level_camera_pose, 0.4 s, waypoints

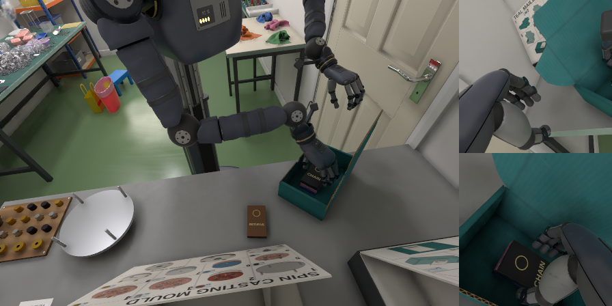R 238 581 458, 0 100 0, 77 0 -64, 66, tips 15 6 124, 21 87 125, 4 87 125, -13 88 121, -28 89 109. L 350 460 644, 21 91 -37, -45 42 78, 39, tips 15 -20 124, 21 -74 126, 5 -74 125, -12 -74 121, -27 -77 110. Base. Camera 634, -6 71 70, 100 9 0
R559645365500600500577500436066t500500500i500500500m500500500r500500500l500500500 L588615411521591463455542578039t500500500i500500500m500500500r500500500l500500500 B500500500

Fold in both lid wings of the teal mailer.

R558631364501600500577499436067 Lt500499500m500499500l500499500
